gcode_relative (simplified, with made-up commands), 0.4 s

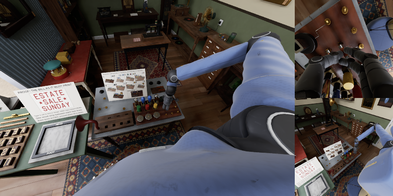R 507 -357 77, 0 0 -100, -77 64 0, 0, tips 0 -13 176, 15 8 175, -15 -5 163. Base. Head -20 54. Camera 124 -33 887, 54 -20 -82, -34 -94 0

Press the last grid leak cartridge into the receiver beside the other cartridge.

G91 G1 X1.3 Y-0.5 Z-2.0 A0.4 B-0.6 C0.0 S0.1
